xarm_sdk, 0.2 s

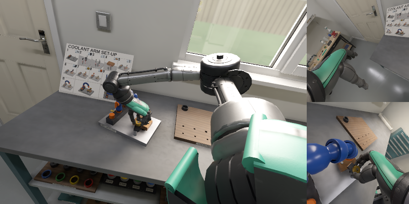R 422 -439 80, 0 0 -100, -69 -73 0, 19, tips 15 30 124, 24 64 125, 6 64 125, -10 40 62, -21 39 56. L 556 -38 488, 0 0 -100, -100 0 0, 96, tips 15 12 123, 21 -106 124, 4 -106 125, -13 -107 122, -28 -104 102. Base. Head -53 26. Camera 136 -74 488, 45 -72 -53, -79 -60 14
right.set_servo_cartesian([422.0, -439.4, 80.3, -179.9, -0.1, -43.4])
right.set_gripper_position(164)
right.move_thumb(14.9, 30.0, 123.9)
right.move_index(24.3, 63.5, 124.8)
right.move_middle(5.7, 63.5, 124.9)
right.move_ring(-9.6, 40.3, 61.6)
right.move_little(-20.6, 39.3, 55.7)
left.set_servo_cartesian([555.9, -38.0, 488.2, 179.9, -0.1, -90.0])
left.set_gripper_position(850)
left.move_thumb(15.1, 12.0, 123.1)
left.move_index(21.1, -105.7, 124.2)
left.move_middle(4.0, -106.2, 125.3)
left.move_ring(-12.5, -106.9, 121.5)
left.move_little(-28.1, -104.4, 102.2)
base.move(0.0, 0.0, 0.0)
head.move(-53.4, 26.3)

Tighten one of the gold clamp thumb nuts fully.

right.set_servo_cartesian([421.3, -440.1, 80.8, -179.9, -0.1, -36.4])
right.set_gripper_position(33)
right.move_thumb(18.9, 61.0, 110.9)
right.move_index(21.2, 49.8, 119.9)
right.move_middle(5.7, 48.7, 118.0)
right.move_ring(-9.6, 40.3, 58.6)
right.move_little(-20.6, 39.3, 53.8)
left.set_servo_cartesian([555.4, -38.3, 488.4, 180.0, -0.1, -90.0])
base.move(-0.1, 0.0, 0.0)
